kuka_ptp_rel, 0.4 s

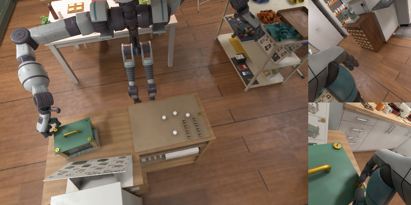R joints 111 81 -103 105 56 -65 76, 657 -577 153, -6 9 -99, 75 -65 -10, 8, tips 24 35 134, 27 72 136, 9 56 79. L joints 88 136 -64 128 74 -72 69, 267 739 409, 0 1 -100, -38 -92 -1, 119, tips 22 14 152, 30 -130 154, 6 -130 154. Torso joints 490. Base. Camera 1173 58 1210, -52 3 -86, 12 99 -4

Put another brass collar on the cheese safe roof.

R: PTP_REL {A1 -0.09, A2 -0.06, A3 -0.03, A4 -0.11, A5 -0.03, A6 0.11, A7 0.03}
R: GRIP(6.7)
R: SET_thumb({thumb_x 1.1, thumb_y -2.1, thumb_z 0.8})
R: SET_index({index_x -1.1, index_y 5.1, index_z 2.7})
